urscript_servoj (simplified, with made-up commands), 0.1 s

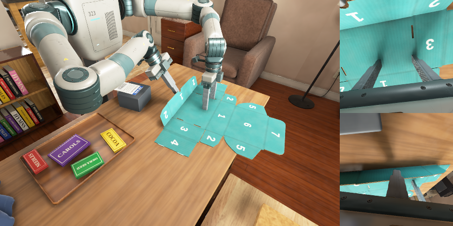R joints 79 29 -88 132 49 -87 108, 537 -24 66, 49 23 -84, 1 96 27, 0. L joints 90 16 -100 80 88 -78 64, 684 43 15, 7 0 -100, 1 100 0, 89. Torso joints 565. Base. Camera 839 -641 522, -36 67 -66, 87 49 2
right: servoj([1.3771, 0.5084, -1.5342, 2.3109, 0.8518, -1.5110, 1.8769])
right: rq_move(255)
left: servoj([1.5669, 0.2809, -1.7484, 1.4046, 1.5292, -1.3617, 1.1247])
left: rq_move(77)
set_torso([0.565])
set_base([0.000, 0.000, 0.0000])

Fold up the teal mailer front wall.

right: servoj([1.3694, 0.6542, -1.5003, 2.2167, 0.8925, -1.3084, 1.7257])
left: servoj([1.5449, 0.2790, -1.7614, 1.3965, 1.5127, -1.3431, 1.1136])
left: rq_move(76)
set_base([0.000, 0.000, -0.0003])
